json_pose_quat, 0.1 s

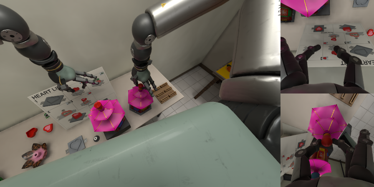R 409 -130 1038, 0 1 -100, -76 -65 0, 23, tips 0 -22 145, 23 89 140, 0 19 146, -23 88 140. L 485 195 1075, -1 0 -100, -11 99 0, 35, tips 0 27 145, 23 -103 129, 0 -26 147, -23 -102 129. Base. Head -20 60. Camera 118 -22 1489, 47 -17 -87, -34 -94 0
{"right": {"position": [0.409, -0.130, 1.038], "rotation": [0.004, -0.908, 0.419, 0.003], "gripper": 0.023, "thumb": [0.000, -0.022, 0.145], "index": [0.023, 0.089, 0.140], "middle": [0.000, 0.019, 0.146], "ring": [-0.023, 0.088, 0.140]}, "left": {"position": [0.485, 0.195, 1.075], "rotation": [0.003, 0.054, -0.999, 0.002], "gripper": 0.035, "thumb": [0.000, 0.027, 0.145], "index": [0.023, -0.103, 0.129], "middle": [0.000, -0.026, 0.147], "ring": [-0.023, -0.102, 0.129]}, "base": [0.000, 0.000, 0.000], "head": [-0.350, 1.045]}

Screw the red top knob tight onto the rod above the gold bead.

{"right": {"position": [0.409, -0.131, 1.037], "rotation": [0.001, -0.782, 0.623, 0.005], "gripper": 0.008, "thumb": [0.000, -0.009, 0.140], "index": [0.023, 0.088, 0.141], "middle": [0.000, 0.002, 0.139], "ring": [-0.023, 0.081, 0.144]}, "left": {"position": [0.485, 0.194, 1.075], "ring": [-0.023, -0.103, 0.129]}}
